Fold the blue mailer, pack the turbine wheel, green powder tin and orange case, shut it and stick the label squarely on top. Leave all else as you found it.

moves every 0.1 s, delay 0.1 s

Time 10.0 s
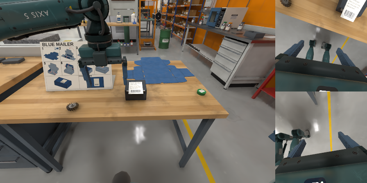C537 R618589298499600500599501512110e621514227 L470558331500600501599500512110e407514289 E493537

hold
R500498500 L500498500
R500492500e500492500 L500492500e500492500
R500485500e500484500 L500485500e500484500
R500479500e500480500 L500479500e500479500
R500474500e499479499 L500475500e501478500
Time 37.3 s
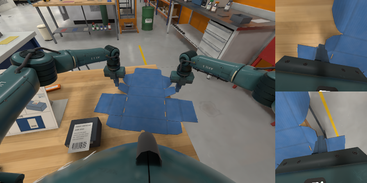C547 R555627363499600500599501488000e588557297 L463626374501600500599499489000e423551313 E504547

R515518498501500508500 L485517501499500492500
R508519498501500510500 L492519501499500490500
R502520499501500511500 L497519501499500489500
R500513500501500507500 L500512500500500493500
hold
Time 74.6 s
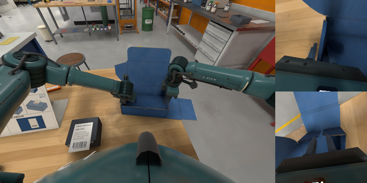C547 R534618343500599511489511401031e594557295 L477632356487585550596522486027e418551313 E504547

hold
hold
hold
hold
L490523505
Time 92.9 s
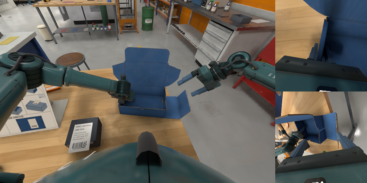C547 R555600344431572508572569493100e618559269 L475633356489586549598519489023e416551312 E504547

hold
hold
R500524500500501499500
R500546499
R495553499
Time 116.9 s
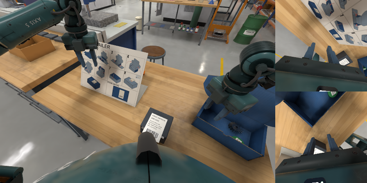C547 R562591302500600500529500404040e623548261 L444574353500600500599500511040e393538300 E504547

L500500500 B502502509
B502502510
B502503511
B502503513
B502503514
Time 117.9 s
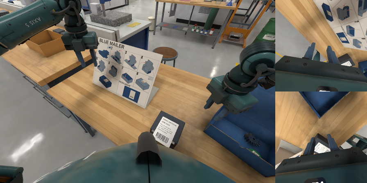C547 R562591302500600500529500404040e623548261 L444574353500600500599500511040e393538300 E504547

B503504517
B503504517
B503504517
B502504516
B502504516
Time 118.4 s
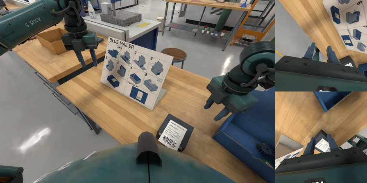C547 R562591302500600500529500404040e624548260 L444574353500600500599500511040e394538300 E504547

B502504515
B503504514
B503503513
B502502512
B501502510
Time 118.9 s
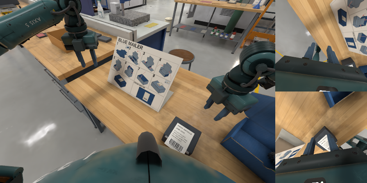C547 R562591302500600500529500404040e624548260 L444574353500600500599500511040e393538300 E504547

B501502508
B501502507
B501502506
B501501504
hold
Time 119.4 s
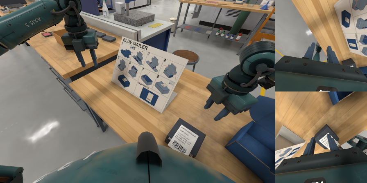C547 R562591302500600500529500404040e624548261 L444574353500600500599500511040e393538300 E504547

hold
hold
hold
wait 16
B500502506
B498508521
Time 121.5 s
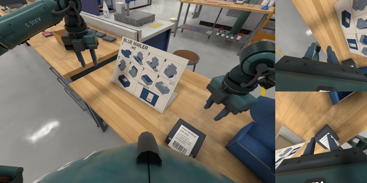C547 R562591302500600500529500404040e623548261 L444574353500600500599500511040e393538300 E504547

B496513537
B496516545
B497514539
B498508523
B500503512
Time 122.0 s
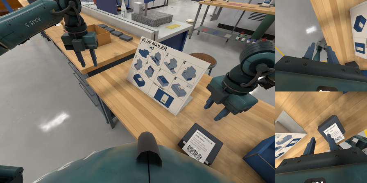C547 R562591302500600500529500404040e624548261 L444574353500600500599500511040e393538300 E504547

B504503517
B508506534
B511510550
B512513560
B513514564
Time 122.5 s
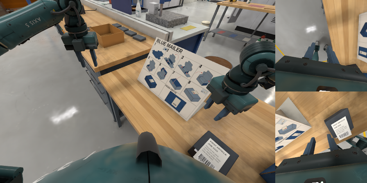C547 R562591302500600500529500404040e622548265 L444574353500600500599500511040e390538298 E504547

B513513562
B511512555
B508509542
B505505526
hold
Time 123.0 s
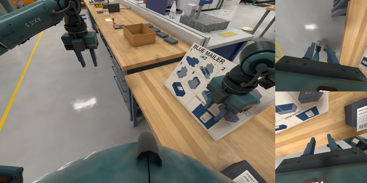C547 R562591302500600499529499404040e624548261 L444574353501600500599499511040e393538300 E504547

hold
hold
hold
hold
hold
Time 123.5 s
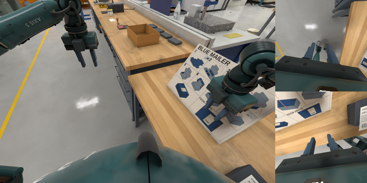C547 R562591302500600500529500404040e623548261 L444574353500600500599500511040e393538300 E504547

hold
R520500490500503501500
R541501481501507503503
R549501476502508504500
R548500476501508504500
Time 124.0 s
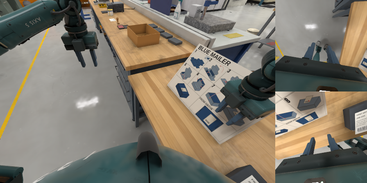C547 R573592297497600501522502403043e628546249 L444574353500600500599500511040e393538300 E504547

R547500477501507503500
R548501477501507503500
R548501477500508503500
R547501477500508503503e490490451
R547501478501508503500
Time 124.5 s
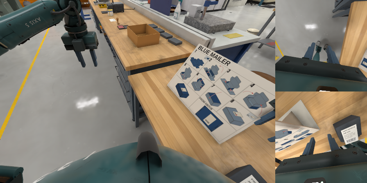C547 R599592284491599504508504400043e629538214 L444574353500600500599500511040e393538300 E504547

R546501481501508503504
R545501486501508503500
R545502492501508503505
R546503499501510504500e500502500
R547505506501513506504e504506508
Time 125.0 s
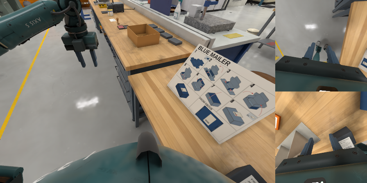C547 R627593277484598509489507401052e624535199 L444574353500600500599500511040e393538300 E504547

R545506516502514506500e508506519
R542507525502514505505e511508529
R534508532502513505500
R524510538502514505505
R514512541502514505500
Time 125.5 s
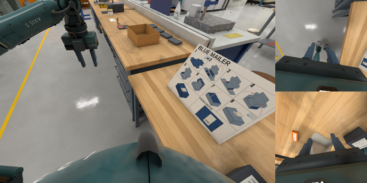C547 R648597291475595518463508407066e629539214 L444574353500600500599500511040e393538300 E504547

R506513544502513505505
R499514548502513505500
R494515551502514505506
R492516552502514505500
R490516553502514505505
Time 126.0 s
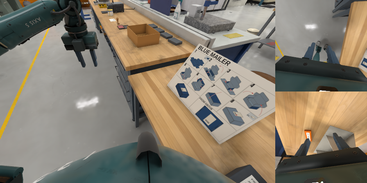C547 R648604317471592527440505420077e630545236 L444574353500600500599500511040e393538300 E504547

R490516553503513505500
R490516553503513505505
R490516553502514506500
R491514549502513505500
R494509531502508503500
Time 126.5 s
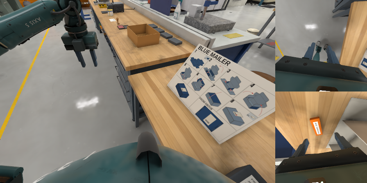C547 R644612342469588537424500436087e625552255 L444574353500600500599500511040e393538300 E504547

hold
hold
hold
R497517503503501496491e503501494
R495534505505503493481
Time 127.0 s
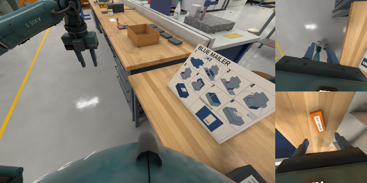C547 R642616348472587541420503440083e623554261 L444574353500600500599500511040e393538300 E504547

R496537504504503494500
R497531502503502496486
R498525501
R499519500
R500511500
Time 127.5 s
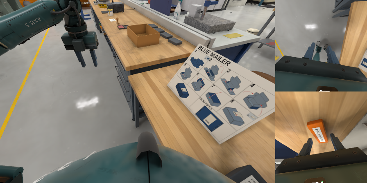C547 R641632349479586546419511443060e622560260 L444574353500600500599500511040e393538300 E504547

hold
hold
R500500500500500500460
R500500500500500500460
R500500500500500500460
R500500500500500500460
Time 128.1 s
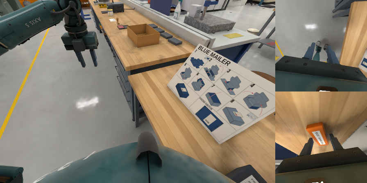C547 R641633349479586546419511443051e621560261 L444574353500600500599500511040e393538300 E504547

R500500500500500500460
R500500500500500500490
R500496500500500500490
R500477500500500500490
R501456500
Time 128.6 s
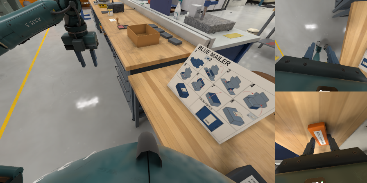C547 R641632349479586546419511443042e622558259 L444574353500600500599500511040e393538300 E504547

R502449495
R503454488
R505466476500498501500
R507477464500496501500
R509485455500495500500
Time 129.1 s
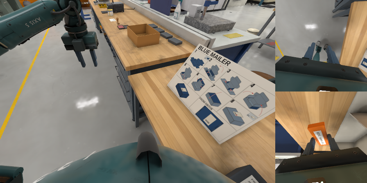C547 R643609341478586546420511441042e629548245 L444574353500600500599500511040e393538300 E504547

R511490449500494500500
R511492446500494501500
R510492447500495501500
R510491448500495500500
R508492449500495500500e497489462
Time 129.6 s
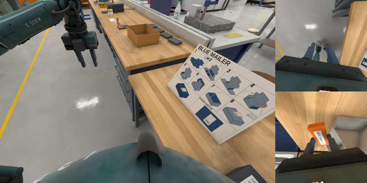C547 R648604316474586544425511435042e630542226 L444574353500600500599500511040e393538300 E504547

R501492452500495501500
R493492456499494501500
R485492461499494500500
R476492466500493500500
R465493471500492501500
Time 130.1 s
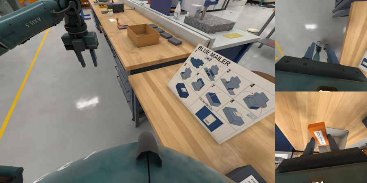C547 R645599289470586541433511427042e625535202 L444574353500600500599500511040e393538300 E504547

R457493476500492501500
R452493482500492501500
R450494488500492500500e489495482
R449495494499492500500e492497487
R449496500500493501500
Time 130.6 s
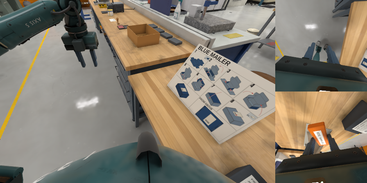C547 R620596279464586536445511417042e618530189 L444574353500600500599500511040e393538300 E504547

R449497507500493501500
R448498511500493500500
R448499516500493500500
R449499518500493501500
R449500519500493501500
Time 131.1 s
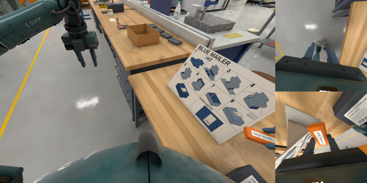C547 R592595284459586530456510411042e622529197 L444573353500600500599500511040e393538300 E504547

R452500518501493500500
R470499511
hold
R500499500
hold
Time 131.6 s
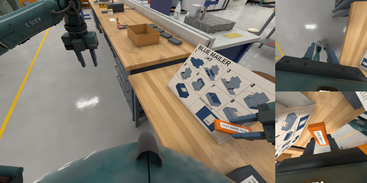C547 R576595290457586527463511408042e626532206 L444573353500600500599500511040e393538300 E504547

B500500499
B499499493
B497497482
B495494468
B493492456
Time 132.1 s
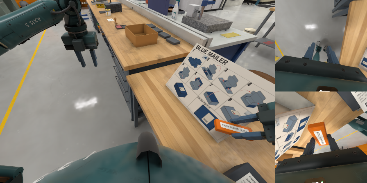C547 R576595290457586527463511408042e627532204 L444574353500600500599500511040e395538301 E504547

B491491445
B490490437
B489489431
B488488428
B488488426
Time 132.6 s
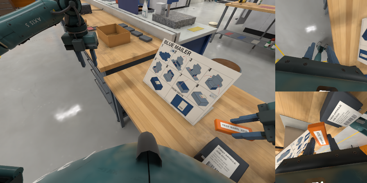C547 R576595290457586527463511408042e626532202 L444574353500600500599500511040e396538302 E504547

B488488426
B489488430
B490489437
B491491445
B493493455
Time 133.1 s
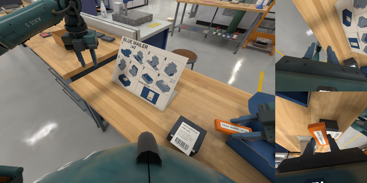C547 R576595290457586527463511408042e626532206 L444573353500600500599500511040e393538300 E504547

B495495467
B497497480
B499498491
B500498492
B501495483
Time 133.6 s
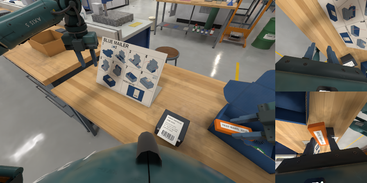C547 R576595290457586527463511408042e626532206 L444573353500600500599500511040e393538300 E504547

B501490470
B500486458
B500484448
B501482439
B501479433
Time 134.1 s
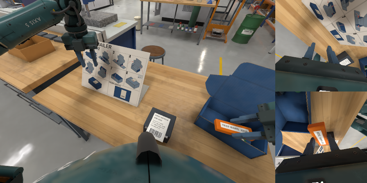C547 R576595290457586527463511408042e627532203 L444573353500600500599500511040e396538303 E504547

B500477428
B500477425
B500477424
B500477425
B501478429
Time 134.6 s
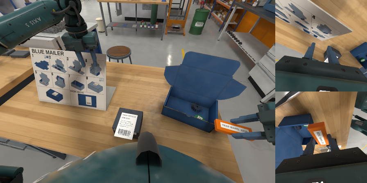C547 R576595290457586527463511408042e627532202 L444574353500600500599500511040e397538303 E504547

B501480434
B500482441
B500485450
B501488460
B501491470
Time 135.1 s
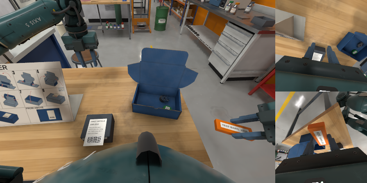C547 R576595290457586527463511408042e626532206 L444573353500600500599500511040e393538300 E504547

B500494482
hold
hold
hold
hold
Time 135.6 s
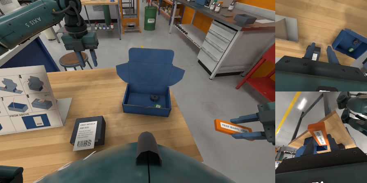C547 R576595290457586527463511408042e626532206 L444573353500600500599500511040e393538300 E504547

hold
hold
hold
R483502513500499500500
R466505527500498500500
